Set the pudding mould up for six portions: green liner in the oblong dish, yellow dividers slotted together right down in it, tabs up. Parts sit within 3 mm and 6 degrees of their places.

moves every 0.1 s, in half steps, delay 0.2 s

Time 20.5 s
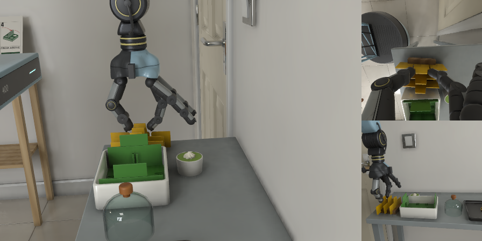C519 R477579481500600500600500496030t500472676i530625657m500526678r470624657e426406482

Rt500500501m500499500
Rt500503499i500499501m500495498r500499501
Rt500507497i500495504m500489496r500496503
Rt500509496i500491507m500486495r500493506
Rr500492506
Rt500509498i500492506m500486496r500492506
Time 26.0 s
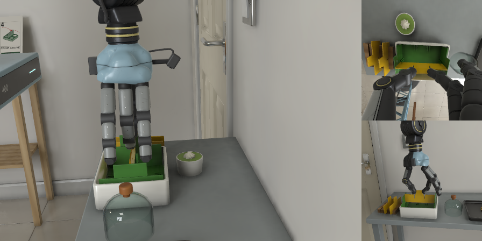C519 R479571434499600498506498400024t500475675i530595676m500523678r470595676e425406473

R498532501
R501528502
R500518500
R500510500
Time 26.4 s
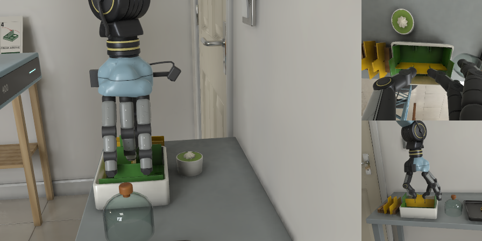C519 R479577433499600498506498400024t500475675i530595676m500523678r470595676e430409470

hold
hold
Rt500494500m500503500
Rt500495499m500503499
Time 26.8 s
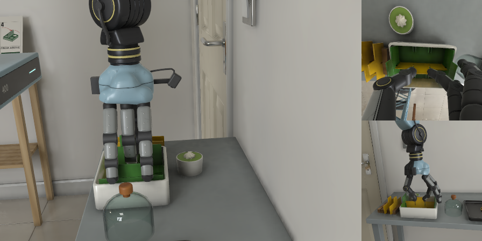C519 R479579433500600498506498400024t500475675i530595676m500523678r470595676e431409470

Rt500495499
Rt500494500m500504500
Rt500496501m500505501
Rt500498501
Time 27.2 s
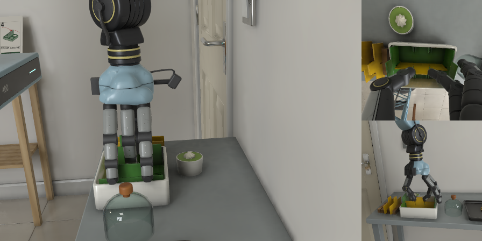C519 R479579433500600498506498400033t500469675i530595676m500526677r470595676e431410470

hold
hold
hold
R500478500
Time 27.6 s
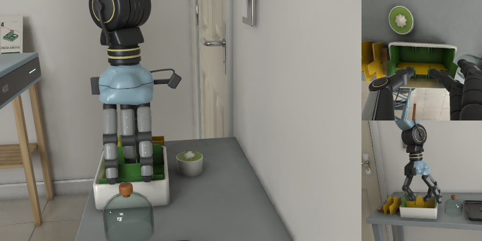C519 R479579433500600498506498400039t500467676i530595676m500530678r470595676e431410470

R500456503500504500500
R498444513499520498500
R497448527500538500500
R497468537502554499500
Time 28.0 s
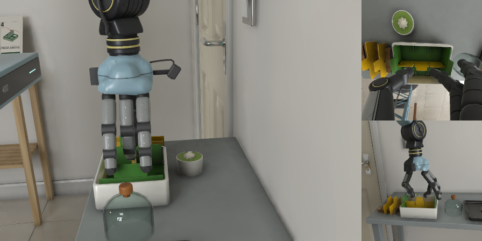C519 R478571434500600498500498400039t500467676i530595676m500530678r470595676e425406474

R498488544502566499500
R498498547502570499500
R496500548502572499500
R495500546503572500500
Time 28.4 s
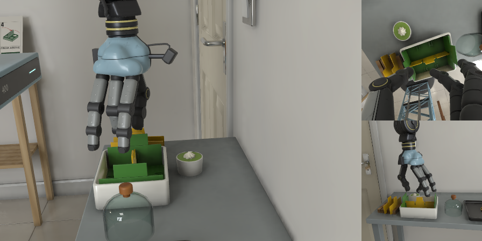C519 R478567443500600498457499410039t500467676i530595676m500530678r470595676e421403483

R498500547501572502500
R496502548501570502500
R495502549502570499500
R497502545502570499500
